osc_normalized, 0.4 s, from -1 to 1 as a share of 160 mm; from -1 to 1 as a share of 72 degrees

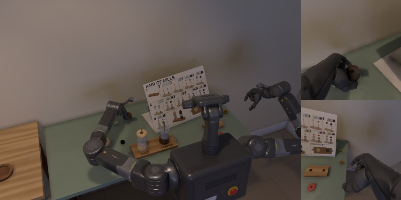R 371 -471 173, 11 37 -92, 95 -30 0, 44, tips 16 6 124, 15 87 126, 6 43 74, -10 41 66, -21 40 59. L 676 164 47, -1 -39 -92, -100 1 0, 32, tips 14 -14 124, 15 -79 125, 7 -44 68, -10 -41 60, -21 -40 55. Base. Camera -531 452 1164, 73 -27 -63, -36 -93 -2

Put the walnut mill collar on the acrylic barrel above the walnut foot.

[0.000, 0.000, 0.000, 0.000, 0.000, 0.000, 0.08, 0.000, 0.000, 0.000, 0.000, 0.000, 0.000, 0.000, 0.000, 0.000, 0.000, 0.000, 0.000, 0.000, 0.000, 0.000, -0.345, -0.192, 0.416, 0.001, -0.003, -0.080, 0.64, 0.008, -0.005, 0.004, 0.000, -0.007, 0.005, 0.000, 0.000, -0.020, 0.000, -0.006, -0.018, -0.002, -0.008, -0.013, 0.000, 0.000, 0.000]
